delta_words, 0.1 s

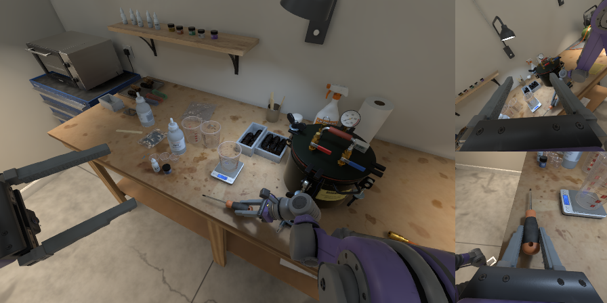R 49 661 355, -71 61 35, 44 0 90, 33. L -160 224 166, 78 10 62, 54 40 -74, 80. Camera 695, 0 72 70, 100 0 0

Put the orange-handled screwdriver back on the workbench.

R down 12 tipaway 0 close 33
